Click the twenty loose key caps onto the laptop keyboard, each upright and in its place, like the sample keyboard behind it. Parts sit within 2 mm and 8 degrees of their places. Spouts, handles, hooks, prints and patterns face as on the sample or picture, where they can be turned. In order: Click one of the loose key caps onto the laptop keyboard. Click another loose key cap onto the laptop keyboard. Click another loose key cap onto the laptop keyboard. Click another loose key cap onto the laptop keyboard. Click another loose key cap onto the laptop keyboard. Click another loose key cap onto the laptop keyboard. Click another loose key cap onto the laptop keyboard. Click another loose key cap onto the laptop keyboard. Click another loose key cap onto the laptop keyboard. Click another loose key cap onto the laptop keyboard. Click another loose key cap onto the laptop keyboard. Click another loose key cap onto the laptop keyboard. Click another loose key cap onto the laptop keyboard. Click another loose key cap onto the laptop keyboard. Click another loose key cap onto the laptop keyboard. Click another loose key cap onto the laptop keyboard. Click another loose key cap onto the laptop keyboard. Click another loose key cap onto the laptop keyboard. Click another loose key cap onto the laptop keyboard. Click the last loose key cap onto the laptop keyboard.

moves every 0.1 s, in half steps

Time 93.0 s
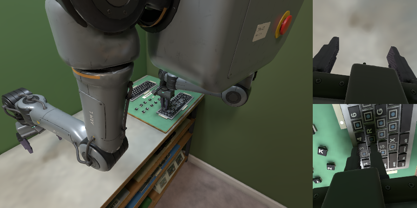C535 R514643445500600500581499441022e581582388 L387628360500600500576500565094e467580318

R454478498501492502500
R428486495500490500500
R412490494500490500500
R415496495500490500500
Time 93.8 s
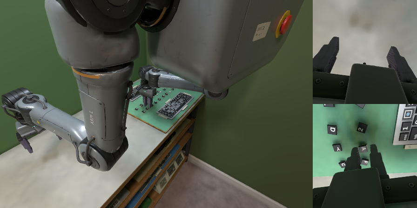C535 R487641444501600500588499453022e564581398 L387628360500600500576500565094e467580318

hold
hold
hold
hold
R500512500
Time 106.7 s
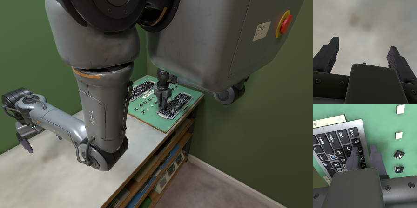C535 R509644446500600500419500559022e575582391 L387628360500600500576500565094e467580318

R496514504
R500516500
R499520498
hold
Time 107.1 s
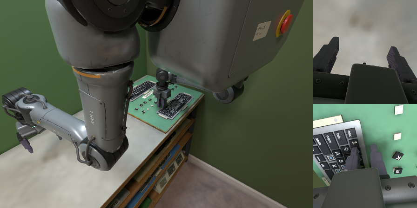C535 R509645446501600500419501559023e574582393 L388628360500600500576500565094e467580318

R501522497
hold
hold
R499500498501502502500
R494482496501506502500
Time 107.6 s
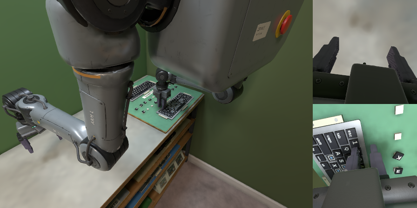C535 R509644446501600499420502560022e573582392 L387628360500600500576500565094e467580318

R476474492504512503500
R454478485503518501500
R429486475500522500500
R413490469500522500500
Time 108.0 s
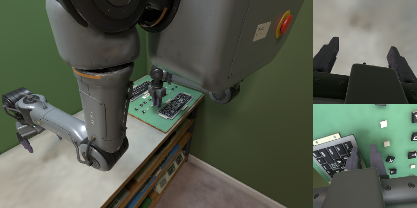C535 R499640443500600500428500569022e569582392 L387628360500600500576500565094e467580318

R416496470501522502500
R429502475501522502500
R448506481500522500500
R464508486500520500500
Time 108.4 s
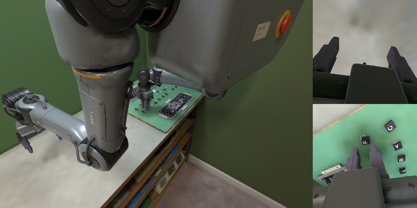C535 R484640437500600500441500580022e562580398 L387628360500600500576500565094e467580318

R483506493
hold
R503502501498500501500
hold
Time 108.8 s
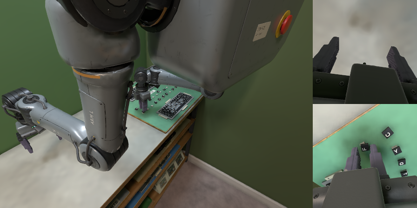C535 R482641436500600500444500583022e561580399 L387628360500600500576500565094e467580318

R500500500
R500502500
R500510500
R500520500
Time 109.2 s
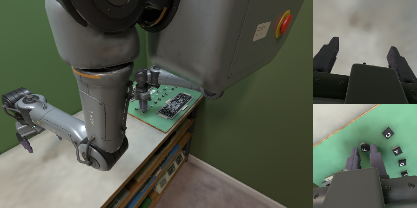C535 R482642436500600500444500583022e561580399 L387628360500600500576500565094e467580318

R500520500
R500514500
hold
hold
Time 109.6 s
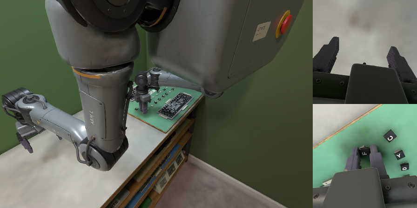C535 R482645436500600500444500583022e562580400 L387628360500600500576500565094e467580318

R500500500500502500486
hold
hold
hold
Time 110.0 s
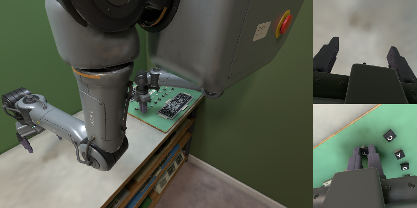C535 R482645436500600500445500584015e562580400 L387628360500600500576500565094e467580318

hold
hold
R500488500500502500500
R505478502500508500500
R523478506500522500500
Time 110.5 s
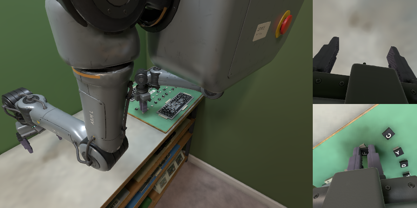C535 R482643436500600500447500585015e562580399 L387628360500600500576500565094e467580318

R544486512500534500500
R569490517500538500500
R585492523500538500500
R590494525502538499500
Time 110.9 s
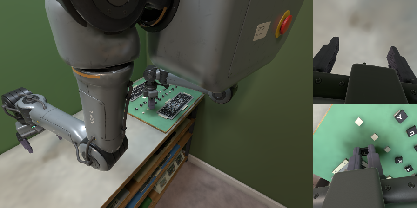C535 R496640440499600500472500596015e570582392 L387628360500600500576500565094e467580318

R591498526501540497500
R591500526499540498500
R588502526500538500500
R579504521500538500500
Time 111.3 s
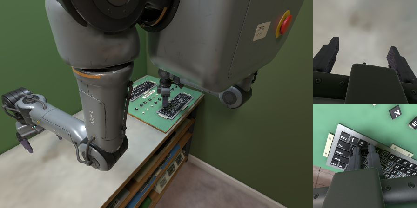C535 R516640446500600500502500600015e579581383 L387628360500600500576500565094e467580319

R567504518500538500500
R547506515502538499500
R532508511502542499500
R516506505500564500500
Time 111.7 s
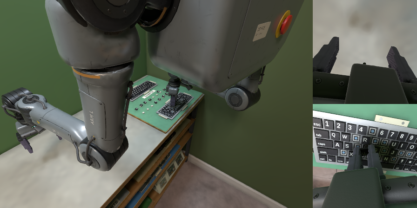C535 R527641449500600500532500595015e583581379 L387628360500600500576500565094e467580318

R504502500500586500500
R497500499499594498500
R500500500500596500500
R501500502500598500500
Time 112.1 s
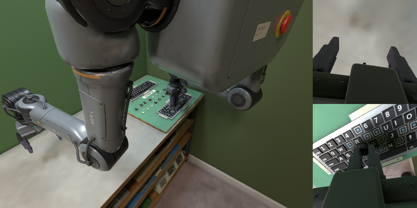C535 R528641449500600500585500552015e585580379 L387628360500600500576500565094e467580318

R500500500500598500500
R498500501500596500500
R500500500500596500500
R500500500500596500500
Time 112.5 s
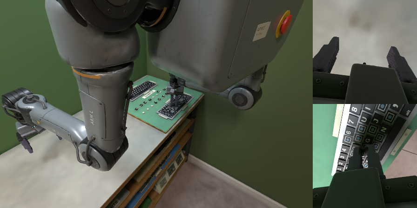C535 R528641449500600500598500481015e586581381 L387628360500600500576500565094e467580318

R500500500500590500500
R500500500500556500500
R500500500500520500500
hold
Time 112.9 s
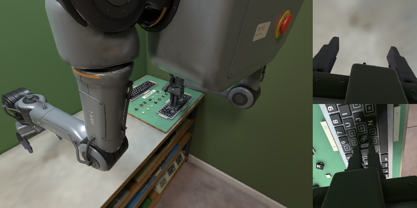C535 R528641449500600500580500441015e586581383 L387628360500600500576500565094e467580318

hold
R500508500
R501518497
R499518498
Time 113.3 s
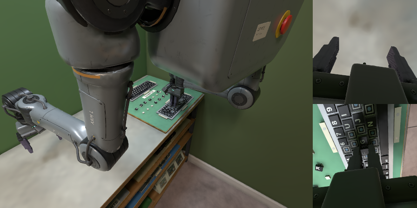C535 R528643449500600500581500441015e585581382 L387628360500600500576500565094e467580318

R500512500500500500510
R500504500500500500507
R500500500
R500500500
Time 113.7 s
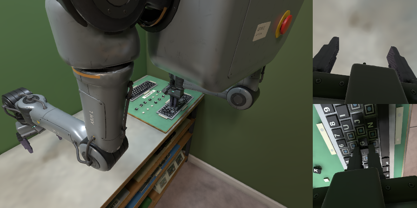C535 R528645449500600500581500441017e584581381 L387628360500600500576500565094e467580318

hold
hold
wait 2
R498496501
R496492504
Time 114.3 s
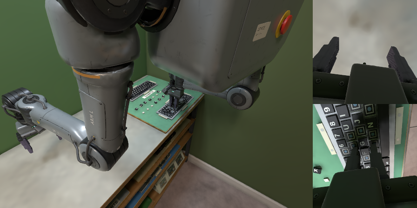C535 R528644449500600500581500441022e585581382 L387628360500600500576500565094e467580318

R487494511
R482500513
R487508509
R495516503
